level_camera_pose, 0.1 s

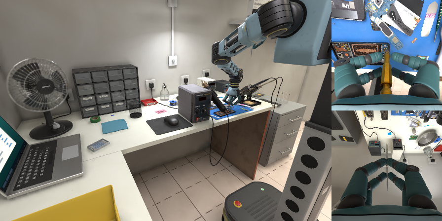R 583 45 1210, -27 82 51, -89 0 -46, 0, tips 19 -7 130, 19 6 130, -19 9 130, -19 -7 131. L 442 426 1081, 0 100 0, 87 0 50, 13, tips 19 15 109, 19 -14 109, -19 -14 109, -19 15 109. Base. Camera 1214, -1 39 92, 100 2 0
R646511553473582551411500454000t500500500i500500500m500500500r500500500 L611607520500600500587500550013t500500500i500500500m500500500r500500500 B500500500

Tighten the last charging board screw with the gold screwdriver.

Rt500502499i500497499m500496498r500504498 L613607522500600500538500593013
